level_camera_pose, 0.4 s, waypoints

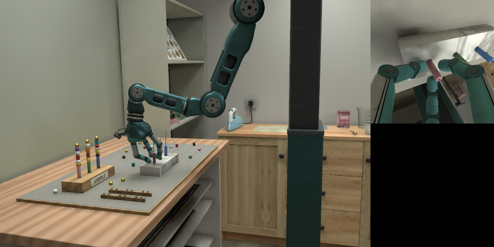R -133 328 1294, 37 88 29, 67 -47 58, 23, tips 0 -19 152, 17 10 152, -17 10 152. Base. Camera 405, 0 16 99, 100 3 0
R467582573537588529567453558023t500500500i500500500m500500500 B500500500

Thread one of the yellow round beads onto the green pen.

R466581573537588529567453558023i500499500
